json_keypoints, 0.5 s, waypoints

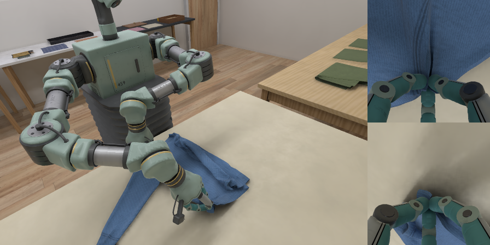R 665 -124 44, 33 37 -87, -93 -4 -37, 1, tips 0 -8 147, 7 5 148, -9 6 147. L 375 -154 45, 0 -8 -100, 50 -86 7, 3, tips 0 8 147, 9 -6 146, -9 -6 147. Base. Camera 899 -369 601, -62 51 -59, 68 73 -8
{"right": {"points": [626.0, -168.3, 148.9, 675.2, -124.0, 48.3, 655.3, -124.9, 40.4], "thumb": [0.0, -7.7, 146.9], "index": [6.6, 4.6, 148.0], "middle": [-8.8, 5.5, 147.3]}, "left": {"points": [374.8, -144.8, 164.6, 380.7, -163.9, 45.7, 369.1, -143.7, 44.2], "thumb": [0.0, 7.8, 146.7], "index": [9.0, -5.9, 145.9], "middle": [-8.8, -6.0, 147.0]}, "base": [0.0, 0.0, 0.000]}

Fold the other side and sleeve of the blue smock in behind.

{"right": {"points": [625.7, -132.8, 164.6, 687.5, -104.7, 62.8, 645.8, -121.3, 44.4], "thumb": [0.0, 16.2, 131.3], "index": [-22.9, -13.3, 122.3], "middle": [20.5, -12.2, 123.4]}, "left": {"points": [373.3, -108.2, 180.5, 383.7, -150.2, 66.6, 362.6, -114.3, 59.2], "thumb": [0.0, -15.0, 131.9], "index": [-17.0, 10.0, 125.2], "middle": [19.9, 11.2, 123.8]}}
